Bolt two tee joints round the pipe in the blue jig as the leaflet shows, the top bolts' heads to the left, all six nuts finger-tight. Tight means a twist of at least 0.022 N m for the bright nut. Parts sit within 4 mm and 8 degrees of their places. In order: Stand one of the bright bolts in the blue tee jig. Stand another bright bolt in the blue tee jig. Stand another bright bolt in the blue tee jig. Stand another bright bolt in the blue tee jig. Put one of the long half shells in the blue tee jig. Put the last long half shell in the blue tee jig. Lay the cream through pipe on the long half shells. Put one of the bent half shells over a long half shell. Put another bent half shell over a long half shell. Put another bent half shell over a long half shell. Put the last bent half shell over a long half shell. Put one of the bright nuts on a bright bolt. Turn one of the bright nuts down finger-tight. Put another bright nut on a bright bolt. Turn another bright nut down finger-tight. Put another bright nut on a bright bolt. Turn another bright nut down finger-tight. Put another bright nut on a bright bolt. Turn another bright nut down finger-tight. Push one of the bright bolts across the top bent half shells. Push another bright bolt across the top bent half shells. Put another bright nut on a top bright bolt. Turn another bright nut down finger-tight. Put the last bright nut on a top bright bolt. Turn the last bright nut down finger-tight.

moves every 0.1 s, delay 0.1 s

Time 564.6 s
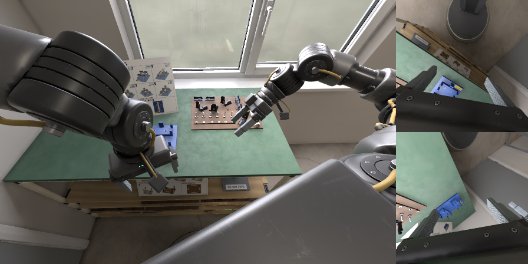C550 R534609344436571473493459409110e630561326 L473600292500600500409500458110e415511291

R474489490510479500500e471484527
R478489490511479498500e470479527
R482489492511481497500e472475523
R486489494512482495500e471470520
R490489496512483494500e472467517
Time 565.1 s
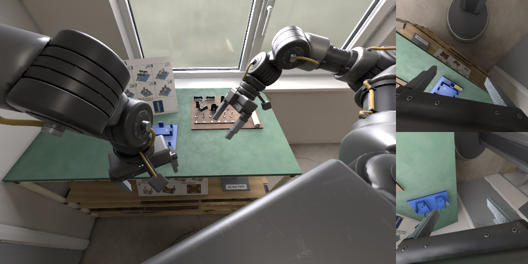C550 R522604339447577465524474406110e615552340 L473599292500600500409500458110e415511290

R494488498512483494500e474465513
R497488500512484493500e476462509
R501488502512486492500e477461505
R503488504512488492500e479462502
R505488505511489492500e481462499
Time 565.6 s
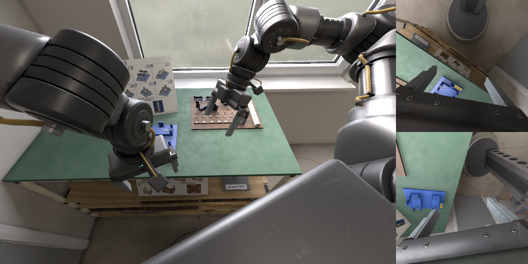C550 R518597338467590471551490414110e602534346 L473599292500600500409500458110e415511290

R507488506511490492500e483463496
R509487507510491492500e485464493
R510487508510492492500e486467492
R510487508509494492500e487468491
R510487508509495493500e489471490
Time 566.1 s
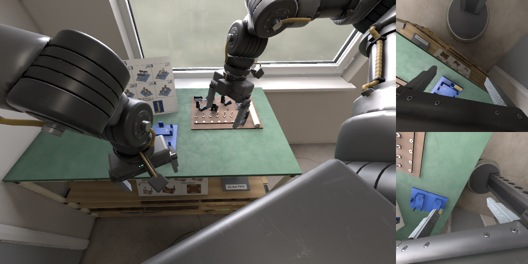C550 R522592341482597482563497422110e594516344 L473599292500600500409500458110e415511290

R510488507508496493500e491474490
R509489506507496494500e492478490
R508490506506497495500e493480490
R507491505505498496500e495484491
R506493504504498496500e496487493
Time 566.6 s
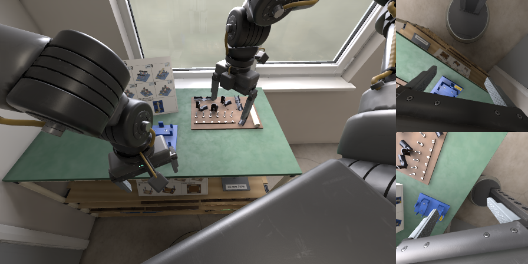C550 R527586345496600496569500428110e590504339 L473599292500600500409500458110e415511290

R505495503e496491495
R503496502501499498500
R501498501501500499500
hold
hold
